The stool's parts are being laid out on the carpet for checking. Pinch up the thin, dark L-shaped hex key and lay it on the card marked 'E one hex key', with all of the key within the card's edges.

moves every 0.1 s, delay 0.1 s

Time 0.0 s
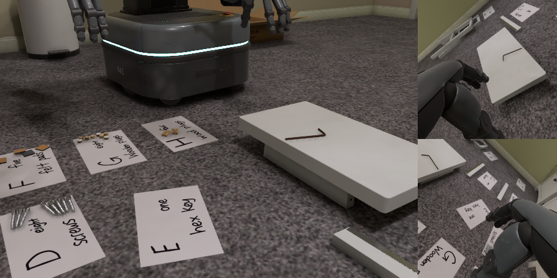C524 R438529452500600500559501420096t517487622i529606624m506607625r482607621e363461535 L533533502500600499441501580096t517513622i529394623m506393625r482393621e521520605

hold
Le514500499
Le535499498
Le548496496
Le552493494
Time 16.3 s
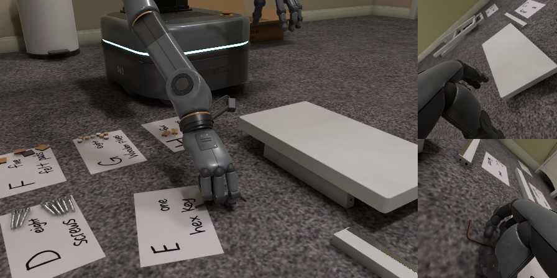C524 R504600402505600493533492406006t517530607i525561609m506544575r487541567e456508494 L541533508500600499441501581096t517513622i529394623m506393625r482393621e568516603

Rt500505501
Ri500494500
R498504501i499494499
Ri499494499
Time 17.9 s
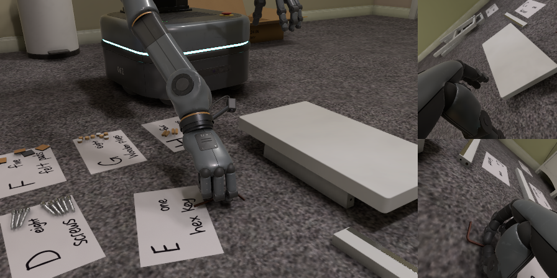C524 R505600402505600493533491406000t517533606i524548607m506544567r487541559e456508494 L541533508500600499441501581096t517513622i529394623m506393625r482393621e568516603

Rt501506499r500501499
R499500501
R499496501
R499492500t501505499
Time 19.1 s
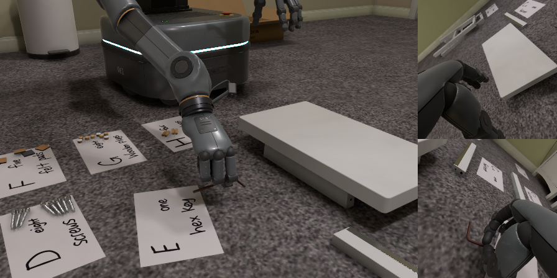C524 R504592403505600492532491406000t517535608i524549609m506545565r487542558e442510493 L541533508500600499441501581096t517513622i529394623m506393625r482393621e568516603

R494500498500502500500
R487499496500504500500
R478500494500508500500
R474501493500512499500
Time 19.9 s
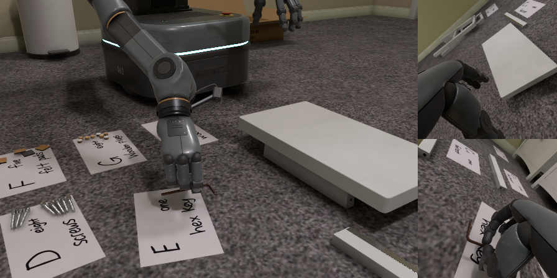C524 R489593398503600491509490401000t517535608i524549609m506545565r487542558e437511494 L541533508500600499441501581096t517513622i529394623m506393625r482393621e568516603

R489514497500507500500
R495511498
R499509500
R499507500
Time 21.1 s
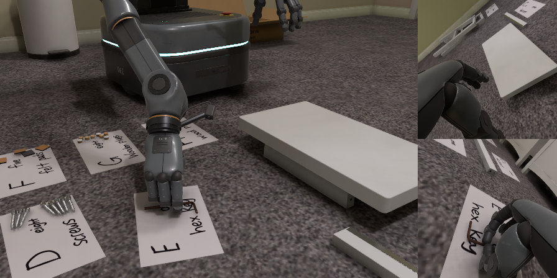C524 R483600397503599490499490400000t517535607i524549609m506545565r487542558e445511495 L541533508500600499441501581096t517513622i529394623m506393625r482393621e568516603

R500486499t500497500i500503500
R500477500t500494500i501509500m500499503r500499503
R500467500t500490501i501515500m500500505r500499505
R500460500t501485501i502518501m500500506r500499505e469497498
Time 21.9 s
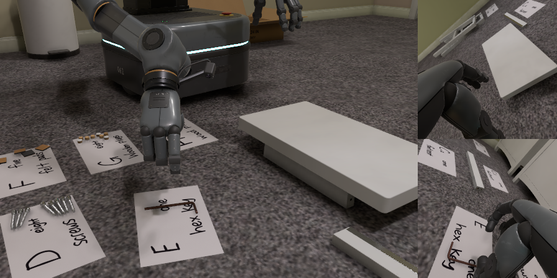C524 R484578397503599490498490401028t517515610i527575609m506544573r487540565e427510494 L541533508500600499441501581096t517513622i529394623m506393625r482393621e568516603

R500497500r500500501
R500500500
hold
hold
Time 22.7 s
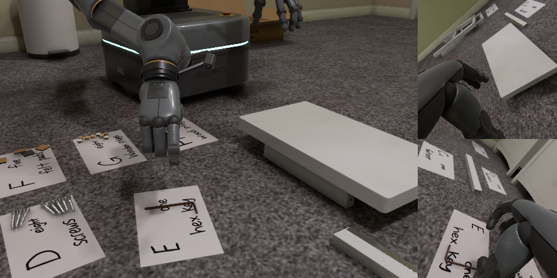C524 R483575397503599490498490401029t517515608i527578609m506543574r487540567e426510494 L541533508500600499441501581096t517513622i529394623m506393625r482393621e568516603

hold
hold
hold
hold
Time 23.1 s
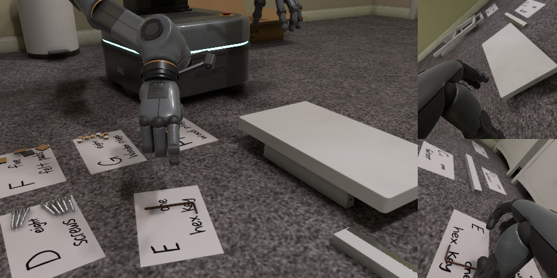C524 R483575397503599490498490401029t517515608i527578609m506543574r487540567e426510494 L541533508500600499441501581096t517513622i529394623m506393625r482393621e568516603

done
